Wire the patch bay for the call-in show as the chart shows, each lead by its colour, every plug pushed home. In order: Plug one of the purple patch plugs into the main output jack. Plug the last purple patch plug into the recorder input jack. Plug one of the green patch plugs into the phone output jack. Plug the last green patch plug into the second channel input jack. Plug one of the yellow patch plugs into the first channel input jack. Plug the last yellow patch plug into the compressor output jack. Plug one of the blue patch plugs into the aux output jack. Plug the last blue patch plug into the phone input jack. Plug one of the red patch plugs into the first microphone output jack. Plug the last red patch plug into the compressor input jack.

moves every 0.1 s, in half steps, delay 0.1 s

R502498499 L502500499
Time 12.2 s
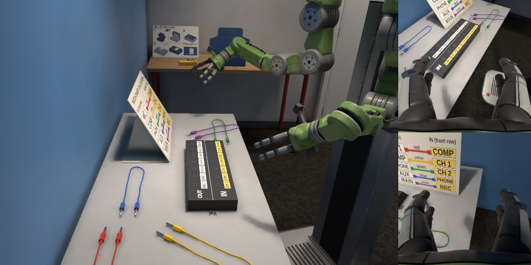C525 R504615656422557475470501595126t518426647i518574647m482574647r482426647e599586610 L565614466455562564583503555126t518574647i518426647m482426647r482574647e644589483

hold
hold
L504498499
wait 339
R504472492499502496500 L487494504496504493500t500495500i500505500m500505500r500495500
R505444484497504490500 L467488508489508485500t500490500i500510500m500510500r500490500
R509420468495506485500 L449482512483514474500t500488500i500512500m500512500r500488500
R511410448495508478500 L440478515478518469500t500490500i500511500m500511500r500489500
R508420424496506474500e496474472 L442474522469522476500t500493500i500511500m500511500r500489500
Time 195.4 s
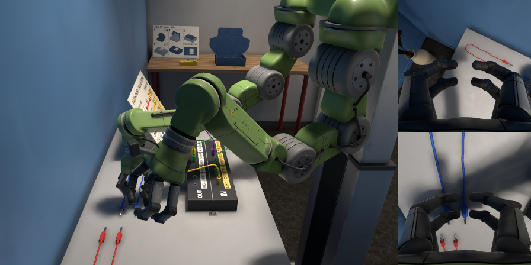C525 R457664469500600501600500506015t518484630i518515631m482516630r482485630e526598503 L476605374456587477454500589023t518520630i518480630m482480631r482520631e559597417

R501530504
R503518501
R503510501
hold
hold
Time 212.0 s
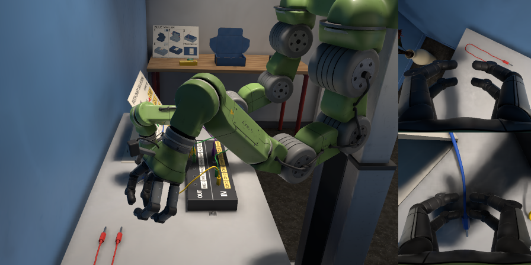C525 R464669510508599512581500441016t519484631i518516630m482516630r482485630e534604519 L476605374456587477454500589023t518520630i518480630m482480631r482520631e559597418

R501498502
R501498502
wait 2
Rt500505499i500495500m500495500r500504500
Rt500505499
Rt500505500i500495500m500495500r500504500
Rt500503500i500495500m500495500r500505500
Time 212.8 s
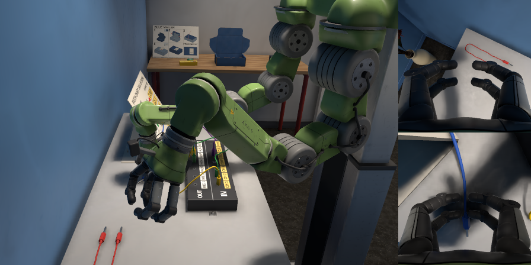C525 R464669510508599512581500441010t519488630i518513631m482512630r482487630e534604519 L476605374456587477454500589023t518520630i518480630m482480631r482520631e559597418

Rt500503500i500495500m500495500
Rt500503500i500495500m500495500r500504500
Rt500504500i500495500m500500499r500500501
Rt500504500i500495500m500501499r500499500
R503494501t500504500i500495500
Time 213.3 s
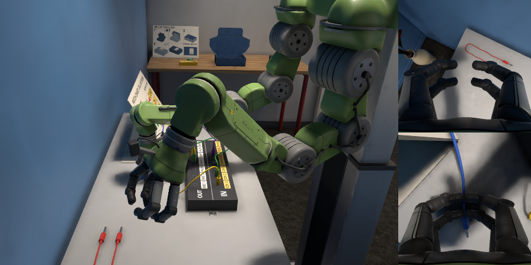C525 R464669510508599512581500441000t519492631i518507631m482508631r482491631e534604519 L476605374456587477454500589023t518520630i518480630m482480631r482520631e559597418

R503486501t500505499i500494499
R503476501t500501498i500497498m500499500r500502499
R503466501t500506495i500491494m500493497r500508496
R503458501t500509492i500485489m500488493r500513492
R503454501t500512491i500482487m500486491r500515491
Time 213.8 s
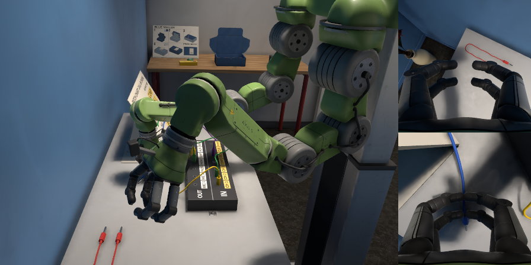C525 R464664510508599512581500441000t519493632i518506632m482508630r482492630e535602520 L476605374456587477454500589023t518520630i518480630m482480631r482520631e559597418

R503462501
Rr500512493
R503496501
hold
hold
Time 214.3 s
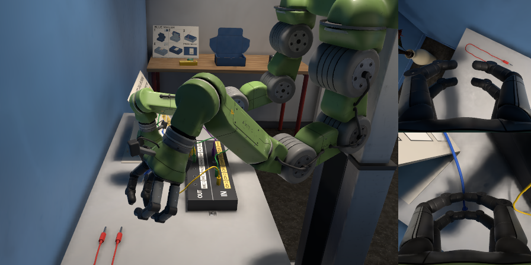C525 R464657510508599512581500441000t519493632i518505632m482505629r482495628e534600519 L476605374456587477454500589023t518520630i518480630m482480631r482520631e559597418

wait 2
Rt500510492i500485489m500490494r500510494
Rt500502496i500496494m500499498r500501498
Rt500492499i500508498m500509501r500491502
Rt500489500i500513499m500513502r500487502
Rt500488501i500514501
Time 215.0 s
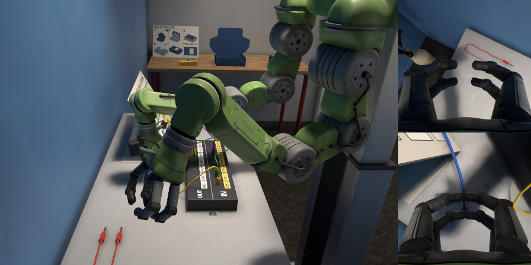C525 R464657510508599512581500441000t519492630i518506630m482507628r482493628e534600519 L476605375456587477454500589023t518520630i518480630m482480631r482520631e559597418

Rt500494500i500509501
Rt500499499i500503500
hold
hold
hold
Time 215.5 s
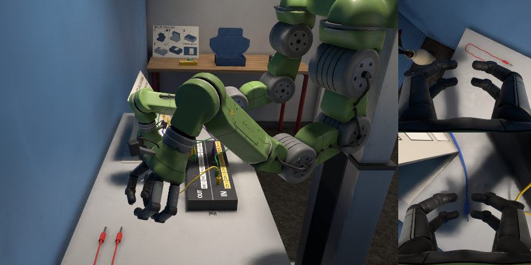C525 R464657510508599512581500441021t519482630i518519630m482518631r482482630e534600519 L476605375456587477454500589023t518520630i518480630m482480631r482520631e559597418

hold
R501496502
R501494502
R503490501
R503488501
R502488499
R503492501
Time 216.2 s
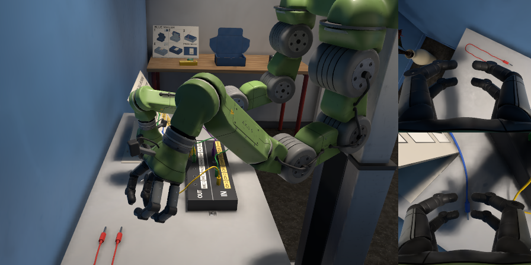C525 R464656510508599512581500441021t519482630i518519630m482518631r482482630e534599519 L476605375456587477454500589023t518520630i518480630m482480631r482520631e559597418

hold
hold
hold
R509502508497498503500
R517506514491496505500
R523510520488496508500
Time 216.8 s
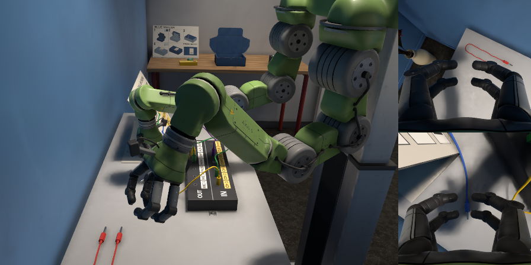C525 R464655510507599511581500442021t519482630i518519630m482518631r482482630e535599520 L476605374456587477454500589023t518520630i518480630m482480631r482520631e559597418

R525510519487496510500
R520508517488496508500
R514506512491496505500
R509502508
hold
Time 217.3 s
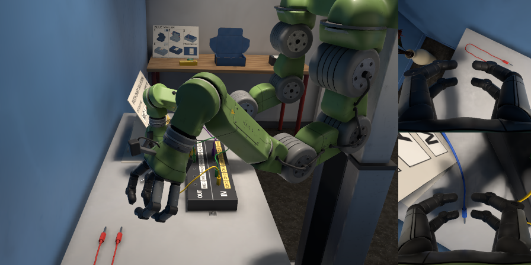C525 R469657514500600501583500445021t519482630i518519630m482518631r482482630e545605525 L477605375456587477454500589023t518520630i518480630m482480631r482520631e559597418

hold
hold
R495514491500504500500t500503500i500497500m500497500r500502500
R486530483500506500500i500497499m500497499r500502499 L503498501
R486544481500508500500t500506498i500493497m500493497r500507497
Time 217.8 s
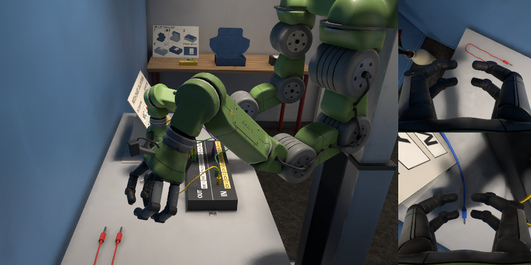C525 R469658514500600500583500444020t519482630i518518630m482518631r482482630e545605525 L476605375456587477454500589023t518520630i518480630m482480631r482520631e559597418

R489548485499508503500t499500500i500499500m500499500r500501500
R495542491t500502499i500495498m500495498r500505498
R499528496t500498502i500502502m500502502r500498502
R502516499t500499501
R502510499
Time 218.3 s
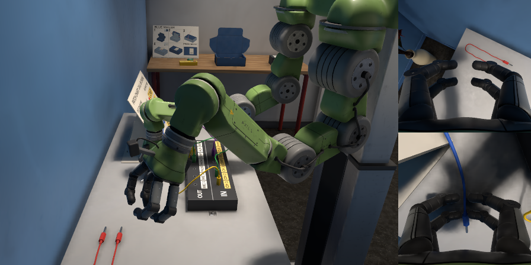C525 R466669510500600500580500440011t518486630i518513629m482513629r482487629e542608523 L476605374456587477454500589023t518520630i518480630m482480631r482520631e559597418

hold
hold
hold
Rt500503500i500497500m500497500r500503500
Rt500505500i500495500m500495500r500505500
Rt500505500m500495500
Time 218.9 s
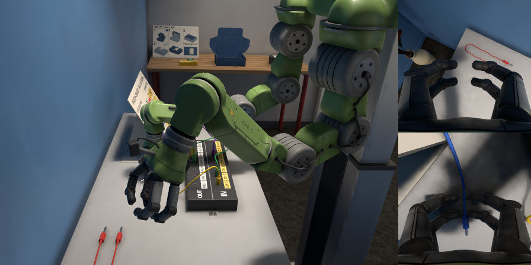C525 R466671510500600500580500440015t518485631i518515631m482515631r482485631e542608523 L476605374456587477454500589023t518520630i518480630m482480631r482520631e559597418

Rt500504500i500495500m500495500r500505500
Rt500503500i500495500m500495500r500505500
Rt500503500i500495500m500498500r500502500
Rt500504500i500495500m500500499r500500499
Ri500494499m500500499
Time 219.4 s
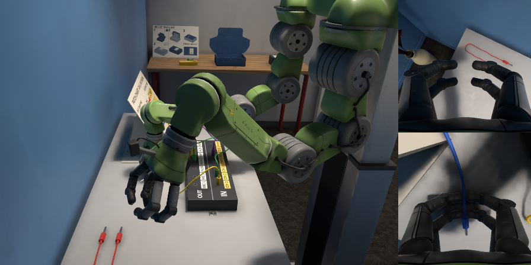C525 R466671510500600500580500440002t518491631i518509631m482510631r482490631e542608523 L476605375456587477454500589023t518520630i518480630m482480631r482520631e559597418

Rt500500499i500498499m500499499r500501499
Rt500504496i500493495m500492496r500508496
Rt500508494i500487491m500487493r500513493
Rt500511493i500484489m500483490r500516490
R503498501500500500500
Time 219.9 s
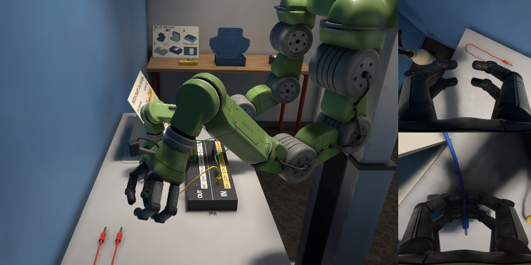C525 R466671510500600500580500440000t518491630i518508631m482509630r482491630e542608523 L476605374456587477454500589023t518520630i518480630m482480631r482520631e559597418

R503490501r500515491
R503482501m500485491
R501470502
R503462501
R503454501
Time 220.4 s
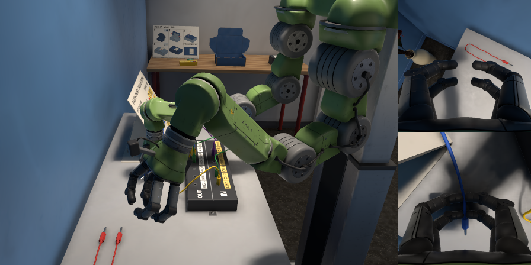C525 R466667510500600500580500440000t518492630i518507630m482508630r482491630e542607523 L476605375456587477454500589023t518520630i518480630m482480631r482520631e559597418

R502456499
R500472500
R503490501
hold
hold
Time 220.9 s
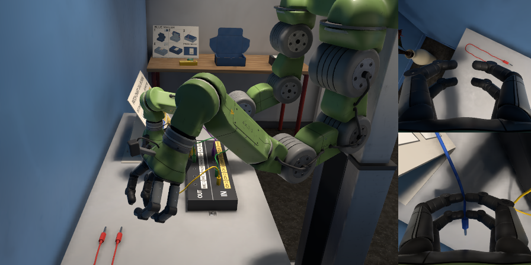C525 R466659510500600500580500440000t518492630i518507630m482508630r482491630e542605523 L476605374456587477454500589023t518520630i518480630m482480631r482520631e559597418

R504474505506494505500
R509448510511486509500
R515420514519476515500
R519404519526468517500
R522398524531464520500
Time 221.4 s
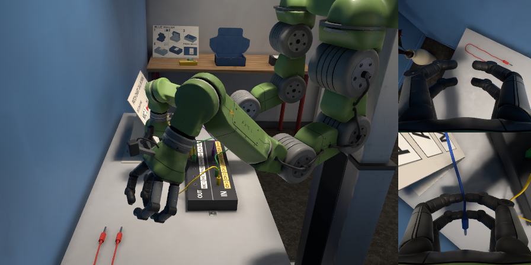C525 R468647513491599510587513452000t518492630i518507630m482508630r482491630e546604523 L476605375456587477454500589023t518520630i518480630m482480631r482520631e559597418

R527404532535462518500
R534414535539462517500
R539422538542464514500
R545434545544464514500
R548446548545466511500
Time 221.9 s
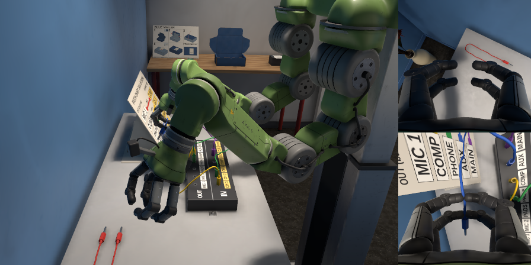C525 R475623522468588534592537491000t518492630i518507630m482508630r482491630e558605522 L476605374456587477454500589023t518520630i518480630m482480631r482520631e559597417

R555458550547468509500
R558466551549470508500
R561476554550472507500
R563484556552474505500
R565490555554476504500
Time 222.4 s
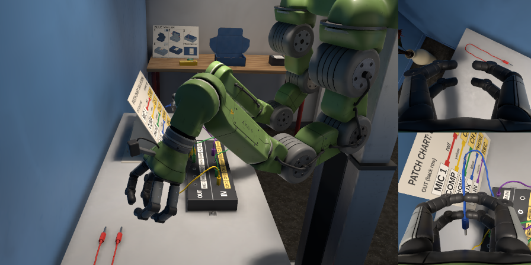C525 R489613535448565555585539534000t518493630i518505629m482508630r482491630e577614528 L476605374456587477454500589023t518520630i518480630m482480631r482520631e559597417

R568494556556478504500
R573498559557482501500e610500577 Le500498500
R575504560557484501500
R572526557554486500500
R567552553552488500500i500486491
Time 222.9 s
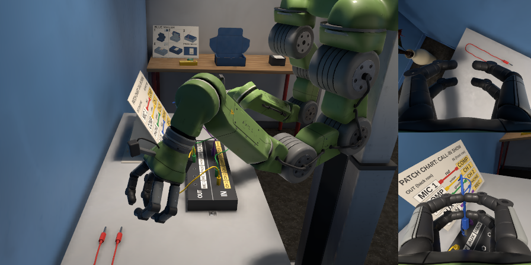C525 R507612551436534569576516563000t518494629i518506629m482508630r482491630e605615546 L476605375456587477454500589023t518520630i518480630m482480631r482520631e559597417

R547574538540494500500
R525580519525496501500
R511568507
R505548503504500499500
R502524499
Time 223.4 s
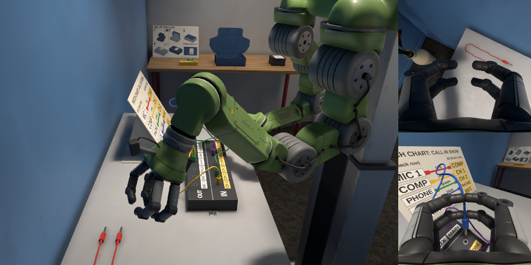C525 R516629557432515572573499569000t518494629i518506629m482508630r482491630e618609559 L476605375456587477454500589023t518520630i518480630m482480631r482520631e559596418

hold
hold
hold
hold
hold
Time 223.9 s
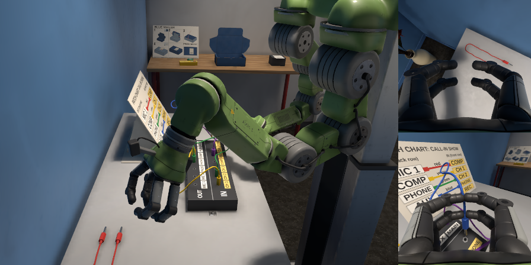C525 R516631557433516572573499568000t518494629i518506629m482508630r482491630e618610559 L476605375456587477454500589023t518520630i518480630m482480631r482520631e559596418

hold
hold
hold
hold
R500514500
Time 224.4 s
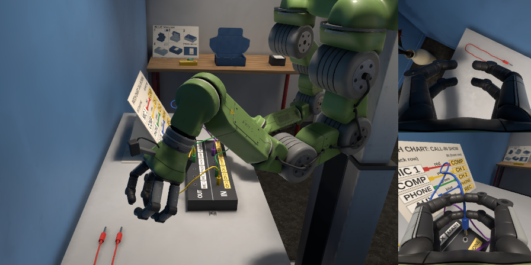C525 R516631557433516572573499568000t518494629i518505629m482508630r482491630e618610559 L476605375456587477454500589023t518520630i518480630m482480631r482520631e559596418

R497526499e496516495 Le500498500
R497528499
R500524500
R503520501
R504518501
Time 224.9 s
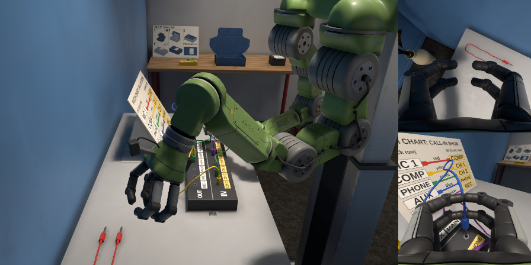C525 R515637557433516572573499568000t518494629i518505629m482508630r482491630e617612558 L476605375456587477454500589023t518520630i518480630m482480631r482520631e559596418

R504516499
R506516498
hold
hold
hold
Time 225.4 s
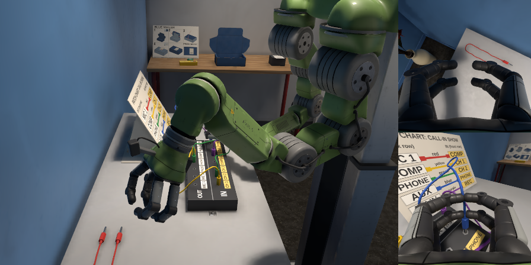C525 R516641557433516572573499568000t518494629i518505629m482508630r482491630e616613559 L476605375456587477454500589023t518520630i518480630m482480631r482520631e559596418

hold
R502500499
hold
hold
R500502500
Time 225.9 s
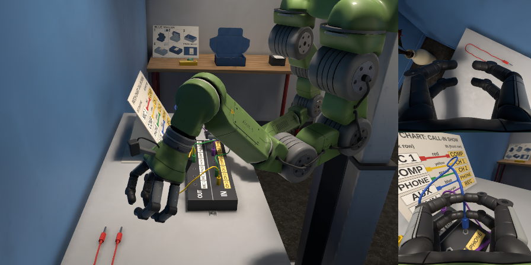C525 R516641557433516572573499568000t518494629i518505629m482508630r482491630e616613559 L476605375456587477454500589023t518520630i518480630m482480631r482520631e559596418

hold
hold
hold
R503508501491500492500
R503516501480500483500
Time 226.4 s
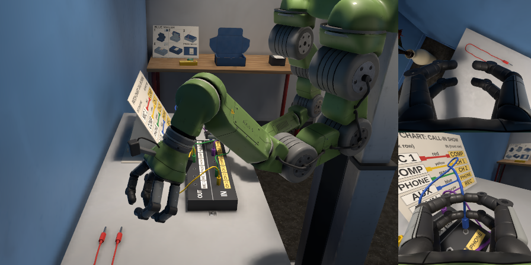C525 R516641557433516572573499568000t518494629i518505629m482508630r482491630e616613559 L477605375456587477454500589023t518520630i518480630m482480631r482520631e559596418

R503524501476500478500
R503528501479500479500
R501524502482500483500
R499528504485500486500
R499526503491500490500
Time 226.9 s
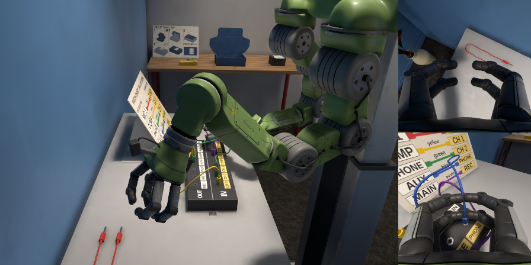C525 R516646557438540567573499568000t518494629i518505629m482509630r482492629e620611555 L477605374456587477454500589023t518520630i518480630m482480631r482520631e559596418

R501520502
hold
hold
R503508501
R503504501
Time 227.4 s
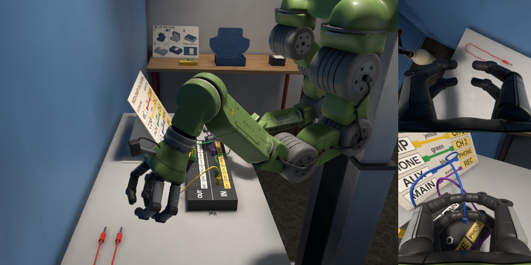C525 R516647557439543566573499568000t518494629i518505629m482509630r482492629e621611552 L477605374456587477454500589023t518520630i518480630m482480631r482520631e559596418

hold
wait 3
Rt500507496i500488493m500486492r500513493
Rt500500499i500497497m500494496r500505497
Rt500493501i500506500m500503499r500496500
Rt500491501i500510501m500507500r500493501
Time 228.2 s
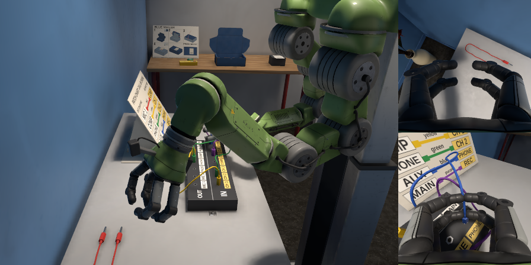C525 R516647557439544566573499568000t518493629i518506629m482509630r482491630e621611552 L477605375456587477454500589023t518520630i518480630m482480631r482520631e559596418

Rt500491502i500510501m500507500r500493501
Ri500507501m500507501r500494501
R500500500t500499500i500503500m500504501
Ri500500501m500501501r500499500
R507494496i500499500m500499500
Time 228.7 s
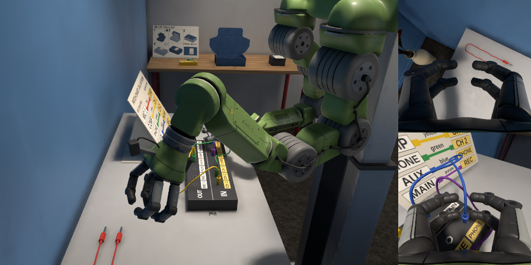C525 R516648557439544566573499568018t518483631i518516630m482517630r482483631e621611552 L476605375456587477454500589023t518520630i518480630m482480631r482520631e559596418

R515486487m500499500r500501500
R521478479
R524472476r500501500
R519476481
R512488490500500500500
